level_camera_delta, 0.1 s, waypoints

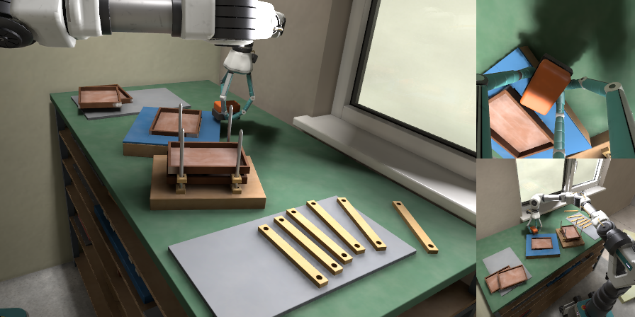R 7 428 1162, -10 99 4, 46 8 -88, 36, tips 0 -43 198, 6 14 195, -7 14 195. Base. Camera 1290, 4 44 90, 100 -8 0

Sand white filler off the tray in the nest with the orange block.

R483489511500492499486t500538491i500473495m498475496 B500500500
